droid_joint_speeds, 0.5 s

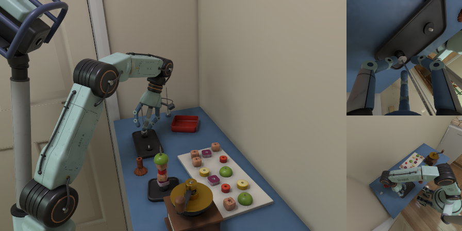R joints -28 19 76 3 97 -157, 381 229 57, -42 -5 -91, -90 -9 42, 34, tips 0 -25 146, 22 13 147, -22 13 147. Torso joints 84. Base. Camera -15 -738 605, 43 79 -44, 86 -51 -5

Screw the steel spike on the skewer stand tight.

[0.02, 0.07, 0.02, 0.03, -0.02, -0.03, 0.81, 0.000, 0.008, 0.002, -0.010, -0.006, 0.000, 0.011, -0.006, 0.000, 0.000, 0.000, 0.000, 0.000]
